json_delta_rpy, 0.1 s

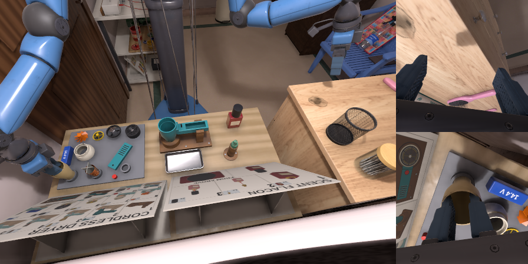R 591 -404 874, 0 0 -100, -80 -60 0, 23. L 359 619 1045, 24 35 -90, -79 62 3, 94. Base. Camera 842 52 1461, -51 6 -86, 11 99 1

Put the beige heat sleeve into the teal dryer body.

{"right": {"position": {"x": 0.3, "y": 0.0, "z": 2.7}, "grip": 0.26}}
